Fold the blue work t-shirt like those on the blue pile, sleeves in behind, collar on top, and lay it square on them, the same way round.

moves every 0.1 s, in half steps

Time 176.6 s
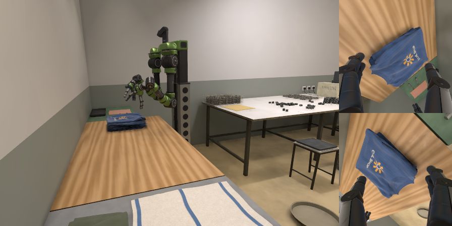C514 R401575739484594469544534583126t500425646i512574646m488574647e471583813 L426576658461591514414458528126t500575646i512426647m488426646e504583703

B451500499
B442500499
B437500499
B433500499
B434500499
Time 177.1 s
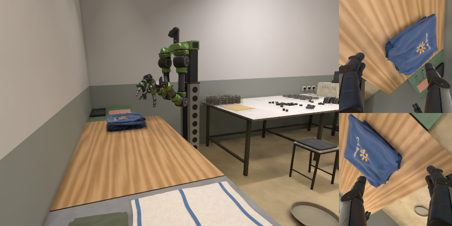C514 R430574751484594469544535583126t500425646i512574646m488574647e499583824 L455575670460591514414458529126t500575646i512426647m488426646e531583714

B437500499
B442500499
B450500500
B460500500
B473500499
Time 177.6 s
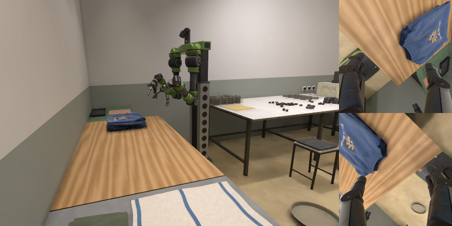C514 R457574761483594469544535582126t500425646i512574646m488574647e525583833 L481574680460591514414458529126t500575646i512426647m488426646e557583723

B486500499
hold
hold
hold
hold
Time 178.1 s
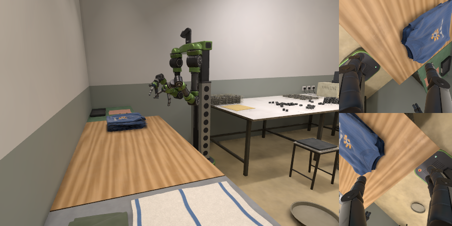C514 R459575762484594469545535582126t500425646i512574646m488574647e528583835 L483575681460591514414458529126t500575646i512426647m488426646e561583725

hold
hold
hold
hold
hold
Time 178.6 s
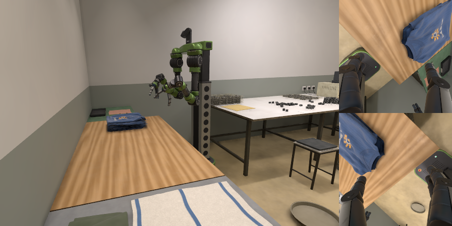C514 R459575762484594469545535582126t500425646i512574646m488574647e529583835 L484575681460591514414458529126t500575646i512426647m488426646e561583725

hold
L503498502
hold
hold
hold
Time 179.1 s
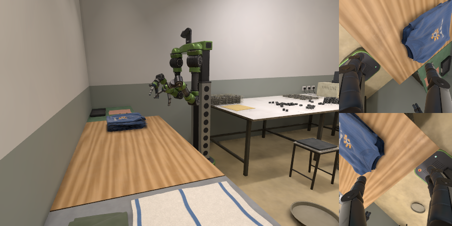C514 R459575762484594469545535582126t500425646i512574646m488574647e529583835 L484575681460591514414458529126t500575646i512426647m488426646e561583725

hold
hold
hold
hold
hold
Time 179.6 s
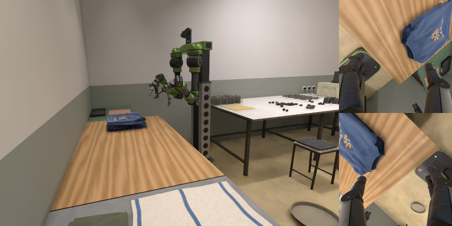C514 R459575762484594469545535582126t500425646i512574646m488574647e529583835 L484575681460591514414458529126t500575646i512426647m488426646e561583725

hold
hold
hold
hold
hold
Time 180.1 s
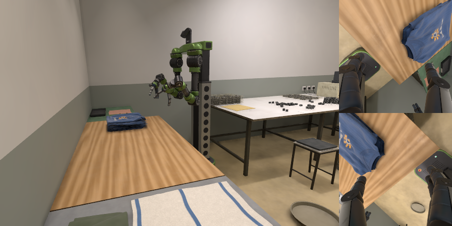C514 R459575762484594469545535582126t500425646i512574646m488574647e529583835 L484575681460591514414458529126t500575646i512426647m488426646e561583725

done
